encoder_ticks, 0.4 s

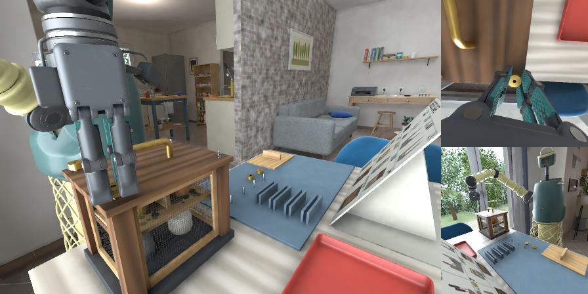R joints 150 43 23 98 -52 -71 -42, 731 -411 218, 1 -1 -100, 91 -41 1, 21. Torso joints 491. Base. Camera 970 -546 328, -49 82 -29, 86 50 -3
3752,2537,2307,3166,1457,1240,1573,21,491,0,0,2048

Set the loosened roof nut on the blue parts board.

3705,2603,2409,3163,1384,1178,1033,12,491,0,0,2048
